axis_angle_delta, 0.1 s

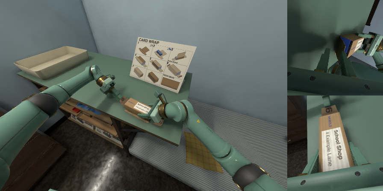R 510 71 31, 29 76 -58, 93 -36 1, 62. L 571 232 39, -30 -76 -58, -21 -54 81, 26. Base. Camera 200 15 456, 70 13 -70, 18 -98 0

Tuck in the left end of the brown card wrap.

right position: 0.0 0.0 0.0; rotation: 0.98 0.15 0.16 0.2; gripper: 5.7
left position: -0.3 -0.9 0.2; rotation: 0.75 0.61 -0.27 0.2; gripper: 2.6
base: 0.0 0.0 0.0
